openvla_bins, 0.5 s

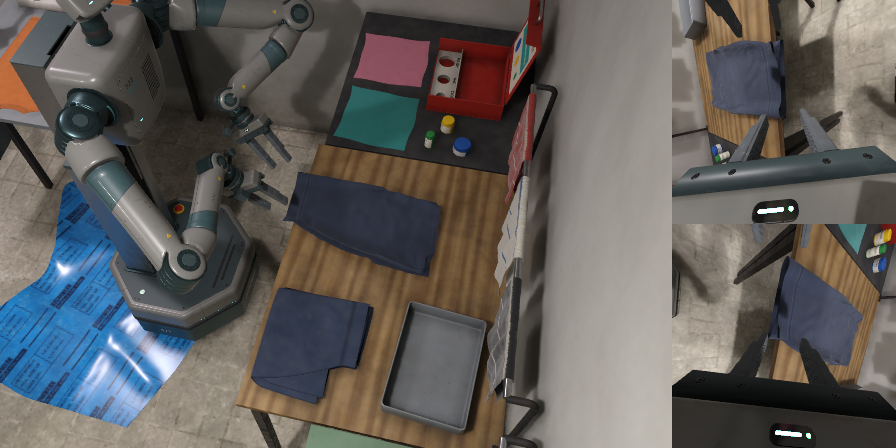R -185 -65 1897, 61 36 71, 79 -20 -58, 60. L -181 -203 2001, 58 68 44, -76 26 60, 59. Base. Camera 2436, -2 -54 -84

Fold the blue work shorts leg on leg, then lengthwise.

120 132 147 119 172 105 119 133 139 139 122 168 109 118 128 128 128
